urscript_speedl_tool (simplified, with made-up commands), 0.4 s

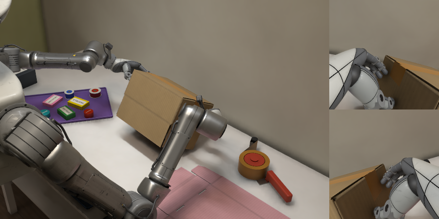R 119 867 1270, -57 51 65, 80 16 57, 54, tips 13 16 134, 24 86 135, 6 85 135, -12 87 131. L -75 867 1499, 55 51 -66, -69 -16 -70, 54, tips 13 -15 134, 25 -86 135, 6 -86 136, -11 -86 132. Base. Camera 1046, 1 55 84, 100 -1 0

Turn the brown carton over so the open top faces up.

right: speedl(in_tool([-0.032, -0.031, 0.030, 0.53, 0.29, 1.05]), a=5)
right: rq_move(126)
right: set_thumb([0.000, 0.000, 0.000])
right: set_index([0.000, 0.000, 0.002])
right: set_middle([0.000, 0.000, 0.000])
right: set_ring([0.000, 0.000, 0.000])
left: speedl(in_tool([-0.045, 0.031, 0.007, -0.54, 0.27, -1.04]), a=5)
left: rq_move(127)
left: set_thumb([-0.001, -0.003, -0.001])
left: set_index([0.000, 0.000, 0.000])
left: set_middle([0.000, 0.000, 0.000])
left: set_ring([0.000, 0.000, 0.000])
set_base([0.000, 0.000, 0.000])
